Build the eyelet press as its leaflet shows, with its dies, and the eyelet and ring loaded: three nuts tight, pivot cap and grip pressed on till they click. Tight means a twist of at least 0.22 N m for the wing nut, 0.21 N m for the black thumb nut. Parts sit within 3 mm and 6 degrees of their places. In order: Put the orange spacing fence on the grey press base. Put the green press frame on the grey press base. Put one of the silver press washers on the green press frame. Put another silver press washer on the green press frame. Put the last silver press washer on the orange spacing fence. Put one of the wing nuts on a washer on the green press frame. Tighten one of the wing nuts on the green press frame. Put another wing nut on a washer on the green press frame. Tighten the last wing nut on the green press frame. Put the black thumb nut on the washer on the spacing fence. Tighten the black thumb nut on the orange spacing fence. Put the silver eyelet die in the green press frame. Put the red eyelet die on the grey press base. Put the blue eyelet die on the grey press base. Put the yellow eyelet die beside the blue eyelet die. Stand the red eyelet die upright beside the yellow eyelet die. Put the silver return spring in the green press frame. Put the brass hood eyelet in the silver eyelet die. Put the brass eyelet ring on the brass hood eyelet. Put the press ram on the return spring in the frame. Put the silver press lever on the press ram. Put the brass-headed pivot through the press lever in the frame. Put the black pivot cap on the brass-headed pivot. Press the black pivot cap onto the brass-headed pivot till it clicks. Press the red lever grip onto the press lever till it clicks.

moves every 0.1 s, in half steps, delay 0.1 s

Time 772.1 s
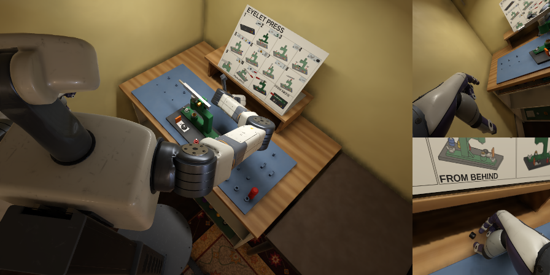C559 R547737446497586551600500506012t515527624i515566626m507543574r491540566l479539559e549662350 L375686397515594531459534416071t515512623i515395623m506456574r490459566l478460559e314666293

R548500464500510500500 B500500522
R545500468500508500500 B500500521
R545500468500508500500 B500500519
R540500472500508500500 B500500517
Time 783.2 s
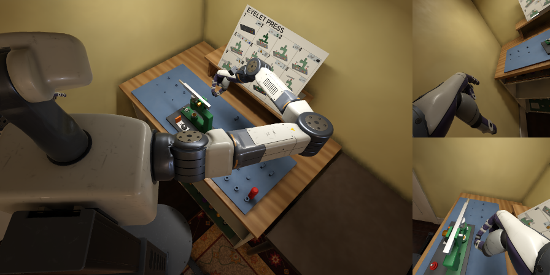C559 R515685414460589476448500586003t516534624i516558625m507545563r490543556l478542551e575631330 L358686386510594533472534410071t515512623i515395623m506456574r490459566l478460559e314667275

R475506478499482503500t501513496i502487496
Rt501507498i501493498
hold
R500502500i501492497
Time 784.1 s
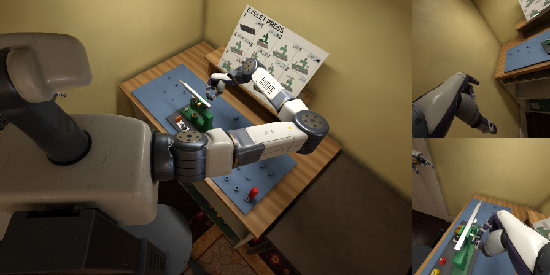C559 R510686410463587469434499575003t516534624i516559625m507545563r490543556l478542551e574633333 L358686386510594533472534410071t515512623i515395623m506456574r490459566l478460559e314667275

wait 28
R497500499499498503500
R495502498496496506500
R494502496
R494502496
R496500495
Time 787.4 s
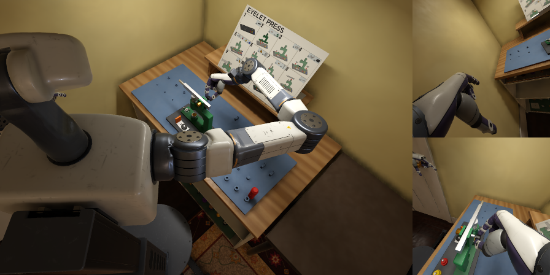C559 R509686409461586467433498574003t516534624i516559625m507545563r490543556l478542551e573634333 L358686386510594533472534410071t515512623i515395623m506456574r490459566l478460559e314667275

R496500495
hold
R497500499
hold
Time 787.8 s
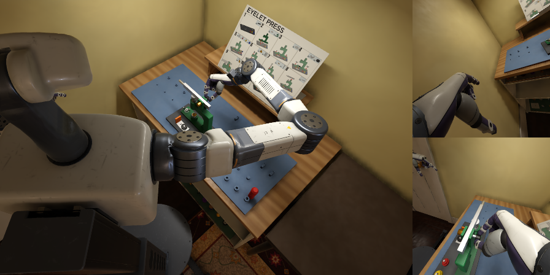C559 R508686408461586467433498574003t516534624i516559625m507545563r490543556l478542551e573634333 L358686386510594533472534410071t515512623i515395623m506456574r490459566l478460559e314667275

hold
Rt499508498
hold
hold
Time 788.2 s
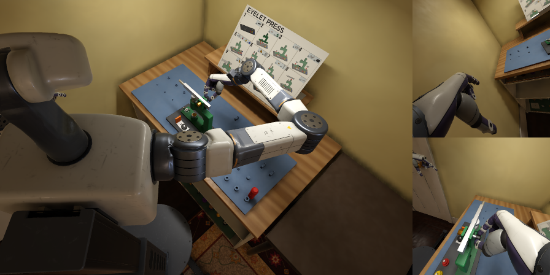C559 R508686408461586467433498574004t515533624i516559625m507545563r490543556l478542551e573634333 L358686386510594533472534410071t515512623i515395623m506456574r490459566l478460559e314667275

hold
hold
hold
R497500497
R492500492t502508498
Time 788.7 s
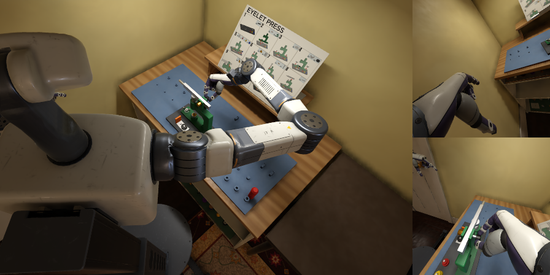C559 R508686408461586467433498574004t514533624i516559625m507545563r490543556l478542551e573634333 L358686386510594533472534410071t515512623i515395623m506456574r490459566l478460559e314667275

hold
hold
hold
hold
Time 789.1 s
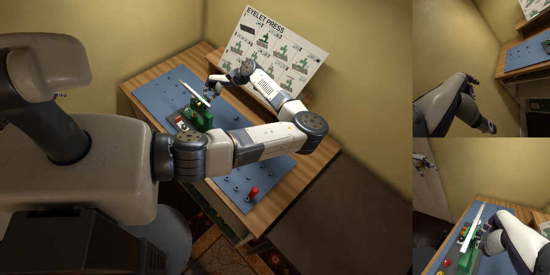C559 R507686407461586467433498574004t515533624i516559625m507545563r490543556l478542551e574634332 L358686386510594533472534410071t515512623i515395623m506456574r490459566l478460559e314667275

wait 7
Ri501493498
Rt500504499i500497499
Rt500499500i500501500
R500498500t500497500i500502500
Rt500495500i500504500
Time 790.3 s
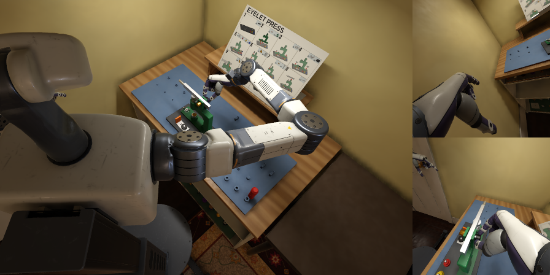C559 R507686407461586467433498574004t515533624i515560625m507545563r490543556l478542551e574634332 L358686386510594533472534410071t515512623i515395623m506456574r490459566l478460559e314667275

Rt500488500i499512500m500499503r500499502l500499502
Rt500478500i499522500m500499504r500499503l500499503
Rt500476500i500525500m500497506r500498507l501498506
Rm499499507l500499503
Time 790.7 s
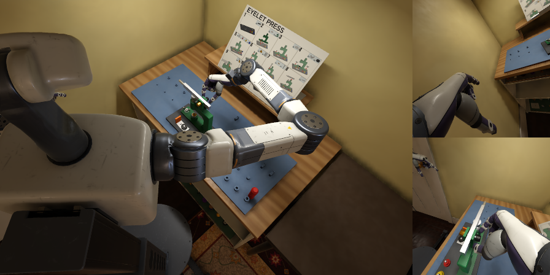C559 R507686407461586467433498574022t515521625i515572626m507544565r490542557l478541552e574634332 L358686386510594533472534410071t515512623i515395623m506456574r490459566l478460559e314667275

Rm499500506r500499503
Rm500502505r500500502l500500502
Rm500501503r500500502
hold
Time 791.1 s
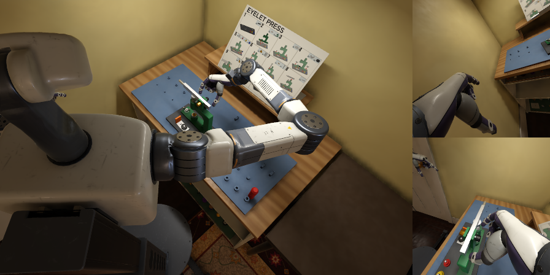C559 R507686407461586467433498574048t515504624i515590625m506543572r490540563l478540556e574634332 L358686386510594533472534410071t515512623i515395623m506456574r490459566l478460559e314667275

R503494503r500500502l500500502
R509480507r500500502
R509470511490500491500
R506470508472502475500l501499501
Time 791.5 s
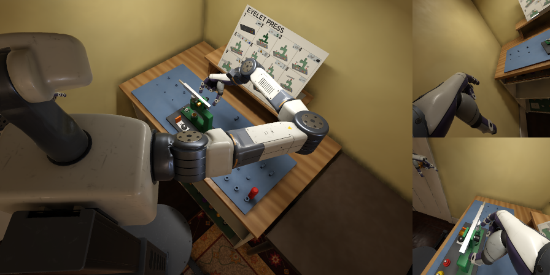C559 R508685408461586467433498574048t515503624i515590625m506543574r490540565l478540558e574633332 L358686386510594533472534410071t515512623i515395623m506456574r490459566l478460559e314667275

R496474502460510458500
R491482495462520447500
R488488488472534445500
R489490485486544447500
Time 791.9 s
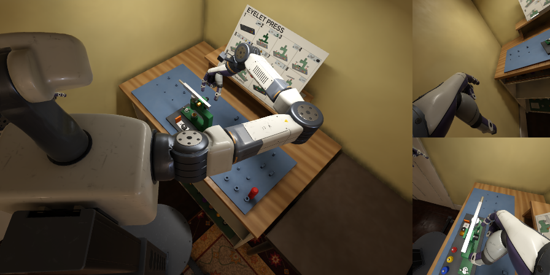C559 R509680408478584450441529576048t515503624i515590625m506543574r490540566l479539560e571632341 L358686386510594533472534410071t515512623i515395623m506456574r490459566l478460559e314667275

R493492483500554454500
R493492483512560462500
R495494483520564470500
R495494483526566478500
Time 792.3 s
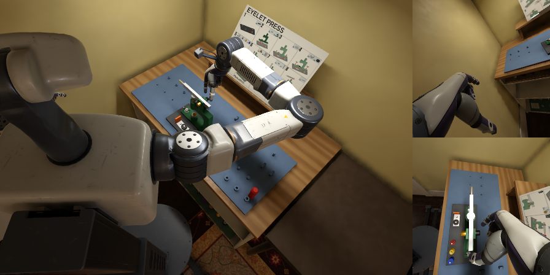C559 R508678405489588454483544588048t515503624i515590625m506543574r490540566l479539560e570629342 L358686386510594533472534410071t515512623i515395623m506456574r490459566l478460559e314667275

R495496483531566487500
R495498483534564494500
R495500483537564500500
R495502483536564504500
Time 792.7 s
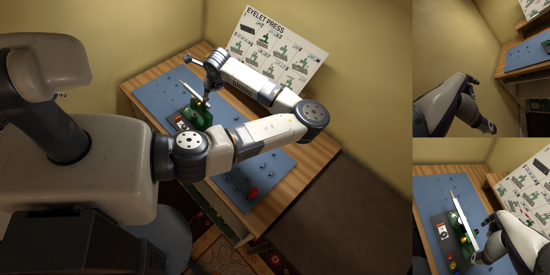C559 R506678402483596479528525593048t515503624i515590625m506543574r490540566l479539560e573628337 L358686386510594533472534410071t515512623i515395623m506456574r490459566l478460559e314667275

R493504483538564508500e502504495
R494510485540562511500
R491520493533550510500
R488538503520530507500
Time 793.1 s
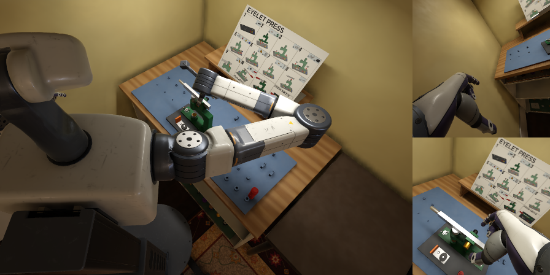C559 R505678401477596514564505576048t515503624i515590625m506543574r490540566l479539560e573629335 L358686386510594533472534410071t515512623i515395623m506456574r490459566l478460559e314667275

R489544509510514502500
R491538510
R494524507500502500500
hold
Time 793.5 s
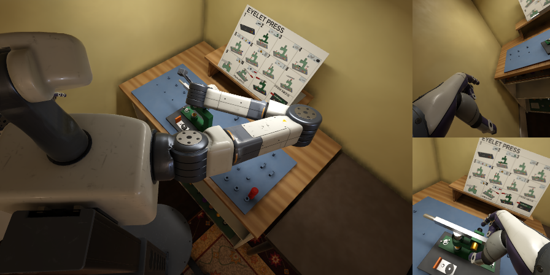C559 R503685402477594526574500567048t515503624i515590625m506543574r490540566l479539560e571634339 L358686386510594533472534410071t515512623i515395623m506456574r490459566l478460559e314667275

hold
hold
hold
Rt500508500i500492500
R501502502t500512500i500488500
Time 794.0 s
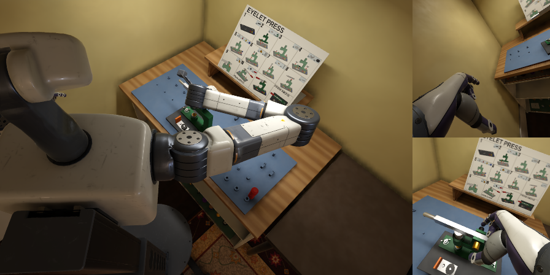C559 R503687402477594526575500566048t515504624i515590625m506543574r490540566l479539560e571635340 L358686386510594533472534410071t515512623i515395623m506456574r490459566l478460559e314667275

Rt500511500i500488500
Rt500505500i500495500
Rt501517498i501484498m500500497r500500498l500500498
Rt502531493i503470493r500500497
Rt503539490i504463489m500500497r500500497l501500497
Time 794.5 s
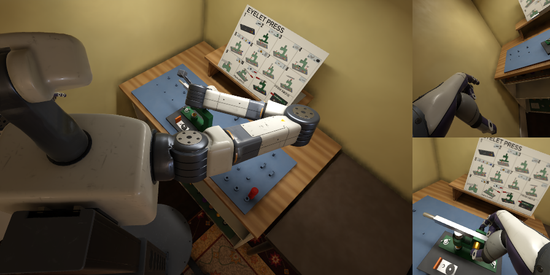C559 R503687402477594526575500567034t515513624i515580626m506544573r490540565l479539559e571635340 L358686386510594533472534410071t515512623i515395623m506456574r490459566l478460559e314667275

Rt503537490i504463489m500500497r500500497l501501497
Rt503539489i505462488m500500497r500500497
Rt502535491i505466490m500500497r500500497l500500498
Rt500503500i500498500m500500505r500500502l500500502
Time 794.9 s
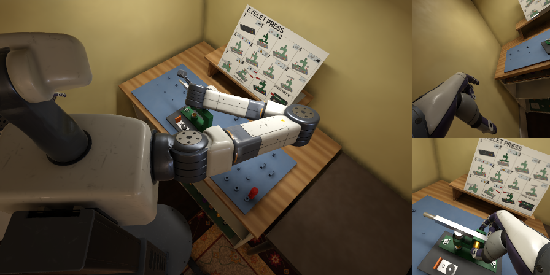C559 R503687402477594526575500567032t515514625i517579626m506544569r490540561l479540555e571635340 L358686386510594533472534410071t515512623i515395623m506456574r490459566l478460559e314667275

Rt500503500i498498500r500499503
Rt500504500i498497500l500500502
R500500500t500506500i499495500r500500502l500500502
Rt500507499
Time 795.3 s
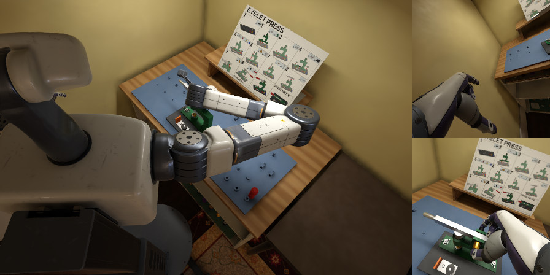C559 R503687402477594526575500567034t515513625i515580626m506544574r490539564l479540557e571635340 L358686386510594533472534410071t515512623i515395623m506456574r490459566l478460559e314667275

Rt500507499i499493499
Rt500508499i500493499r500501501l500500501
Ri500492499
Rt500509499l500499501
